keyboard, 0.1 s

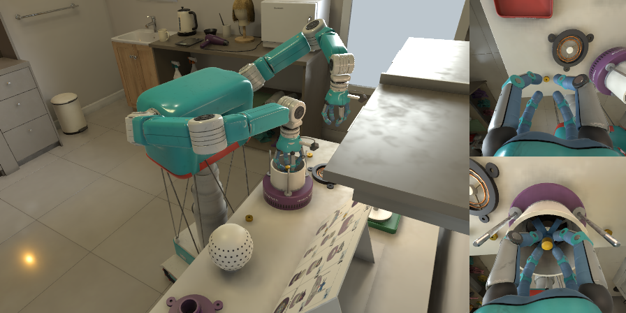R 143 657 924, 0 100 0, -99 0 -15, 27, tips 0 -21 123, 20 0 123, 0 20 123, -20 0 123. L 338 587 1102, 0 100 -1, 15 -1 -99, 29, tips 0 21 123, 21 0 123, 0 -21 123, -21 0 123. Base. Camera 783, -3 55 84, 100 6 0

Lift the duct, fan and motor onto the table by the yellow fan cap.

R> f1 L> x1
